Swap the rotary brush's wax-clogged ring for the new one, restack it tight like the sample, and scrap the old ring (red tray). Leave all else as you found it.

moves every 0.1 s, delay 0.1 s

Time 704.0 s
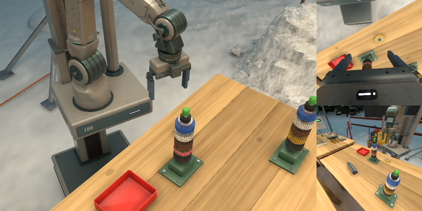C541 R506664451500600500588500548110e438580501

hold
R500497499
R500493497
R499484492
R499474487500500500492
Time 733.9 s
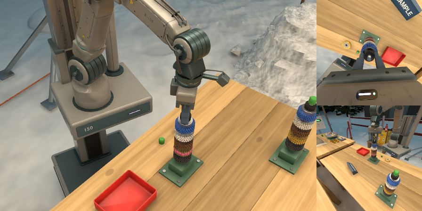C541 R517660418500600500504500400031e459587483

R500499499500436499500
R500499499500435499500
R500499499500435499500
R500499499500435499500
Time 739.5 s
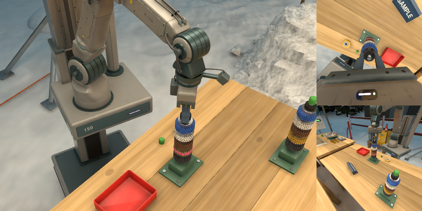C541 R517659418500600500484500401030e459587483

R500500499500480500500
R500500499500456500500
R500500499500440500500
R500499499499436499500
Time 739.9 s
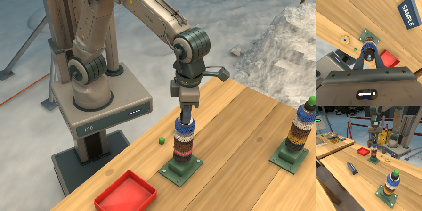C541 R517659418500600500532500405030e458587482

R500499499500436499500
R500499499500435499500
R500499499499435499500
R500499499499436499500
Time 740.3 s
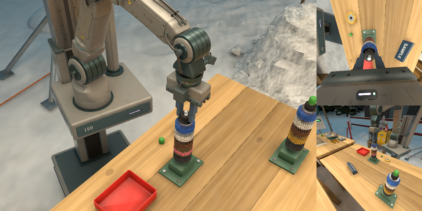C541 R517659418500600500590500456030e457587481

R500499499500436499500
R500499499500436499500
R500498499500436499500
R500498499499436499500
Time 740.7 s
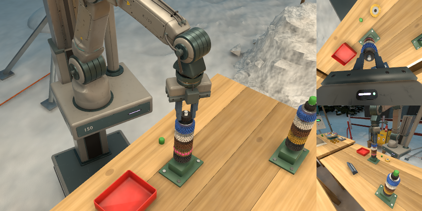C541 R517659418499600500591500542030e455587479

R500498499500436499500
R500498499500436499500
R500498499500436499500
R500498499500436499500
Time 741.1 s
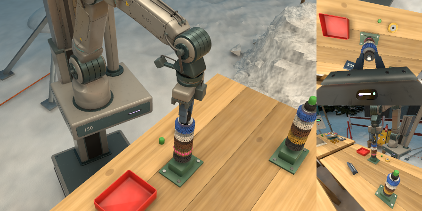C541 R517659418499600500525500597030e454587477

R500497499500436499500
R500497499500436499500
R500497499501436499500
R500497499501436499500
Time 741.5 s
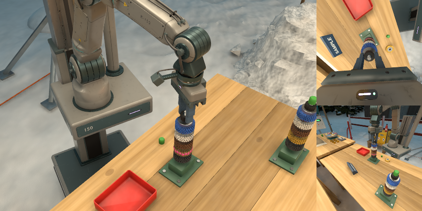C541 R517659418500600500440500580030e452587476

R500497499500436499500
R500497499499437500500
R500497499499448500500
R500497499500463499500
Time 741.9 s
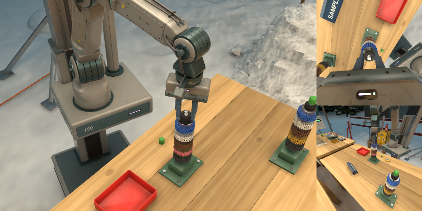C541 R517659418499600500400499506030e450587474

R500497499500480499500
hold
hold
R500494500
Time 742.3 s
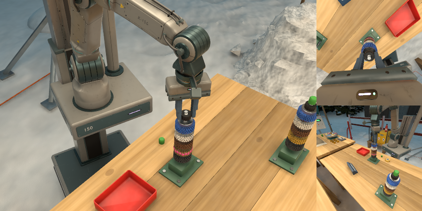C541 R517658418500600500402500481030e450587473

R500488500
R500483500
R499481500
R498480502
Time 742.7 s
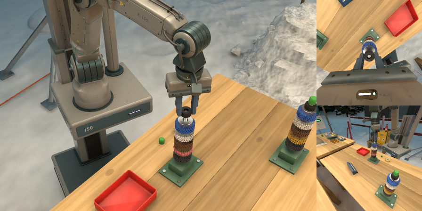C541 R517654417500600500402500481030e449587474

R494482505500502500500
R488490510500504501500
R480500516500507501500
R471511523500510500500
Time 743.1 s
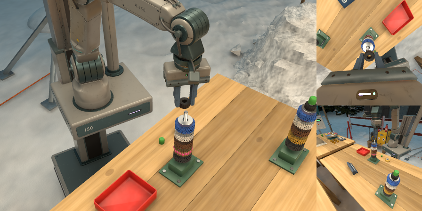C541 R512648421500600500401500486030e446585480

R465519527500513500500
R465531525500515500500
R468542520500516501500
R470551516500517500500
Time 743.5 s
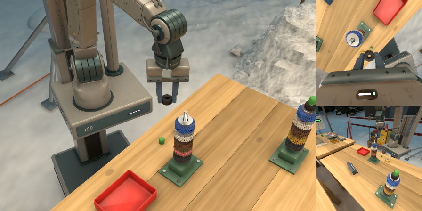C541 R500658430500600500400500503030e440581494

R471555514500518500500
R475558511500517500500
R480560506500516500500
R486562500500515500500
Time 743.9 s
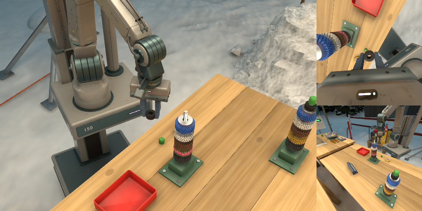C541 R490680436500600500404500527030e439581494

R492561495500513500500
R497554493500510500500
R499546494500507500500
R499537497500504500500
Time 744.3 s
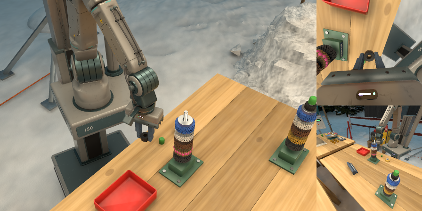C541 R487704434500600500410500543030e444584479

R500531499500502500500
R500523499
R500516500
R500509500
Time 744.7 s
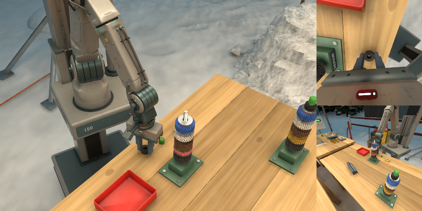C541 R487716433500600500411500546030e448588471

R500504500500500500516
hold
hold
hold
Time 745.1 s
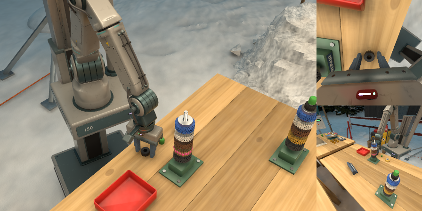C541 R487717433500600500411500545046e448588470

hold
hold
R500494500499500500500
R501486501498500501509
R504474503494498502500
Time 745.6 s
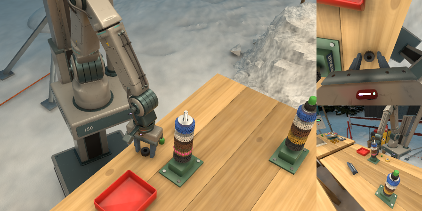C541 R487716433500600499411500546046e448587472

R507465505488496504512
R513458509478493508500
R519455512470491510508
R526453510465490511500
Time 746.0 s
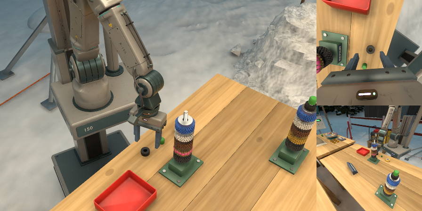C541 R490701436493597478408502539072e445582491

R531452504465490511506
R539455493468491510500
R544460486472492508503
R543469481477494507500
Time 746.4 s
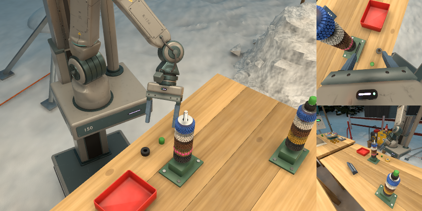C541 R506681436486572433403502523081e450582495

R538476480483495505500
R527485484489497504500
R516491489493498502500
R507496495
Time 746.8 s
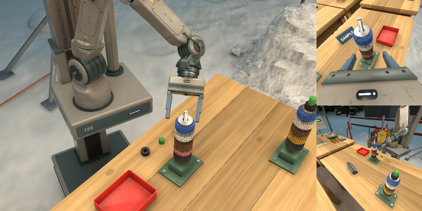C541 R518674429485558420402500518081e458585490

hold
hold
hold
hold
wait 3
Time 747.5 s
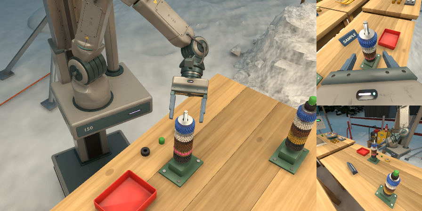C541 R519673429486557419402500518081e459585489

hold
R500501500
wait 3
R500504497
R499508493
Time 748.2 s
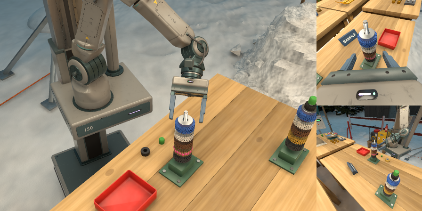C541 R519674429486557419402500518081e459585489

R498515487
R497519482500500501496
R497520478
R497515478500500500496
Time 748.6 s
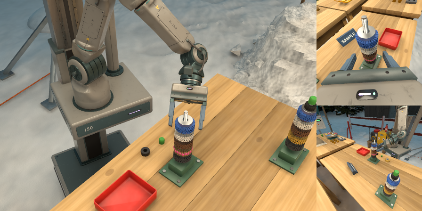C541 R518680423485557419402500518077e463588484

R497509482
R498505488500500499497
R499502494500500500500
R499500497
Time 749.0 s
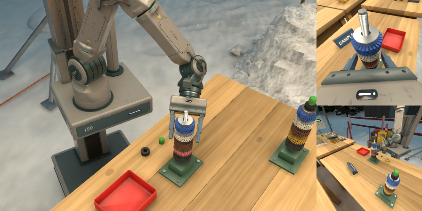C541 R517684417485558420402500518070e464589482

R500500499
hold
R500500500500500500496
hold
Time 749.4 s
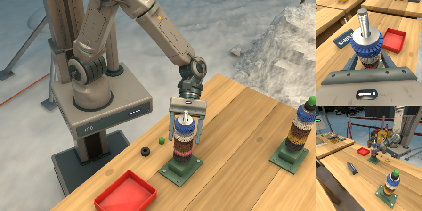C541 R517684416485557419402500518066e465589481

R500500500500500500496
R500500500
R500500500500500500496
hold
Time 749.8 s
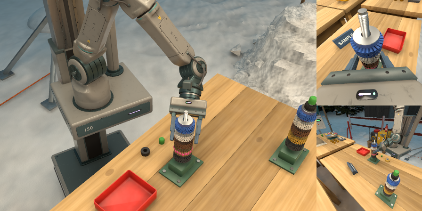C541 R517684416485557419402500518058e465589481

R500500500500500500496
hold
R500500500500500500496
R500500500500500500505
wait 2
R500494500
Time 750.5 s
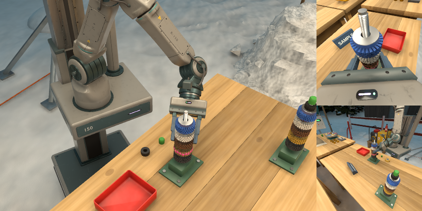C541 R517684416485557419402500518057e465589481

R500488500
R500477500
R500469500
R500463500
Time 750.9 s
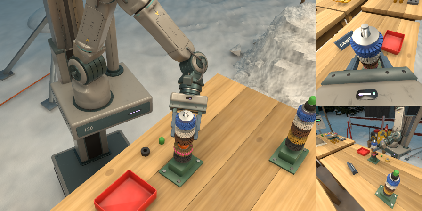C541 R517676416485558420402500518057e460587485

R500461500
R500460500
R500460500
R500461500
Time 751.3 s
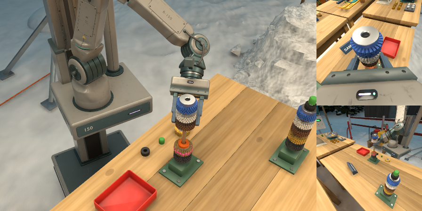C541 R517660416485558420402500518057e453584490

R500463500
R503468499
R507476497
R516487492500499500500
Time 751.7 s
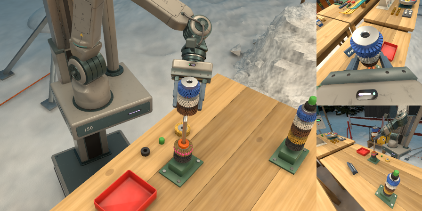C541 R518647416485558420402500518057e450582493

R524496488500498500500
R533505484500497500500
R538512483
R537520485499497499500
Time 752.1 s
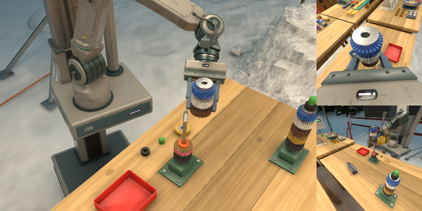C541 R530648410487558419401500515057e459586486

R532529489499497499500
R525539494500497500500e525516479
R521547498500497500500
R519553499500497500500
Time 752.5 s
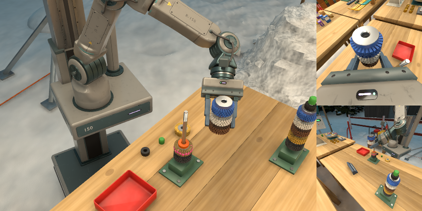C541 R542666406491557419401500511057e470593477

R519554501500497499500
R519554501500497500500
R519554500500497500500
R519554500
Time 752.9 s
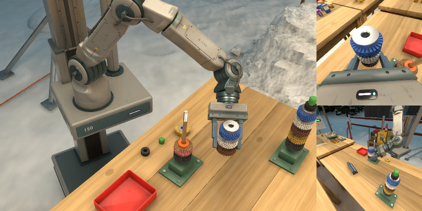C541 R549685406494557418400500508057e482602471

R519554501500498499500
R515548501500498500500
R511541501500498500500
R506535500e516521491
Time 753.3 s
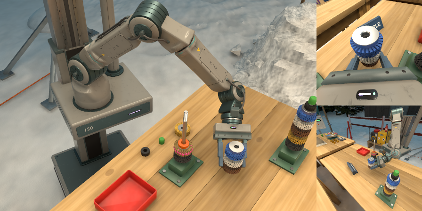C541 R556707406496557418400500505057e493613467

R503531500
R501522500500499500500
R501514500
R500507500
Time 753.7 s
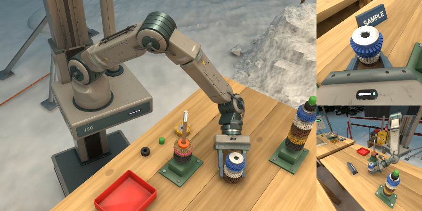C541 R556715406497557418400500504057e497619465

R499503500500500500517
R499503500
hold
hold
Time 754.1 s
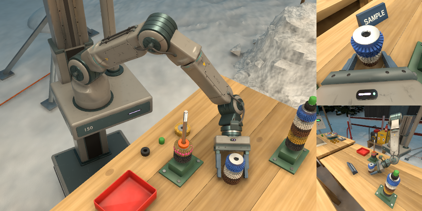C541 R557715406497557418400500504074e498619465

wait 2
R498500505
R498496512500501500503
R497488523
R495480530500501499497
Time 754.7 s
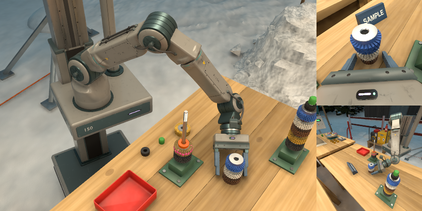C541 R556714411496557418400500504077e497617467

R485475528
R475472523501503500496
R462468518501504501496
R454463517500505501496
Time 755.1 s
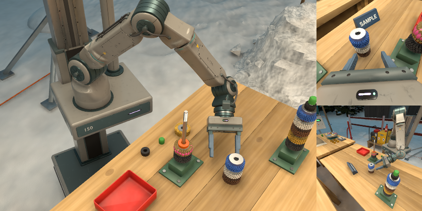C541 R545701422493557418400500508067e489606474

R448461517500506500496
R448461517500506500496
R454466515500505500496
R462472510500505501496
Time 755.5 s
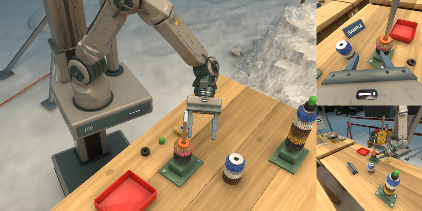C541 R528687428489557419401501514062e472592483

R472483499500504501496
R480493488500503501496
R487503476500501500496
R491508470500500500496
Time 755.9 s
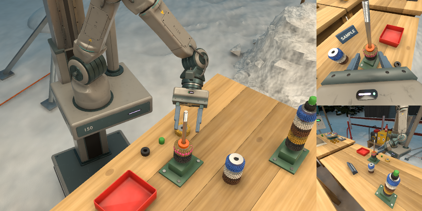C541 R518684423486557419402500518051e465588485

R495509474500500500496
R497506481500500500497
R499503491
R499501496500500500496
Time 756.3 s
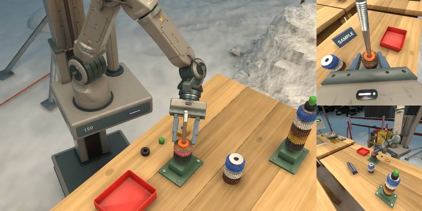C541 R517686416486557419402500518048e466590481

hold
R500500499500500500496
hold
R500500500500500500496
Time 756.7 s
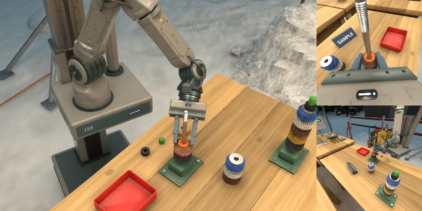C541 R517686416486557419402500518040e466590481

hold
R500500500500500500496
R500500500
R500500500500500500496
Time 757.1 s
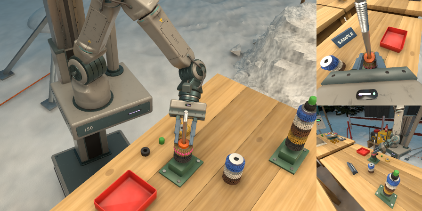C541 R517686416485557419402500518033e466590481

hold
R500500500500500500496
R500500500500500500505
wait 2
R500494500
R500485500
R500472500
R500461500
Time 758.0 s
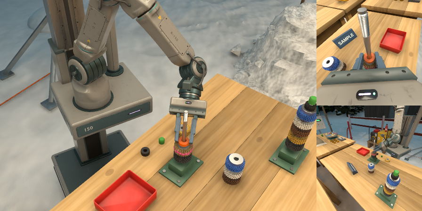C541 R517679416485557419402500518033e463588483

R500455500
R500453500
R500452500
R500453500
